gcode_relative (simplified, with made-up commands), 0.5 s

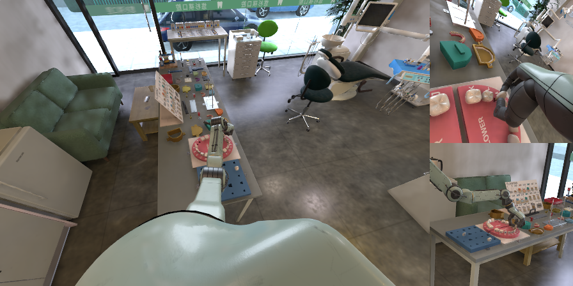R 627 -493 32, 0 4 -100, 32 -95 -4, 3, tips 22 39 128, 25 70 130, 8 54 76, -13 52 67. Base. Head -35 52. Camera 92 -43 835, 51 -35 -78, -57 -82 0

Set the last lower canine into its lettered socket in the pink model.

G91 G1 X-0.2 Y0.9 Z-10.7 A0.0 B0.0 C0.0 S0.0
M100 (thumb) 1.1 0.9 0.2
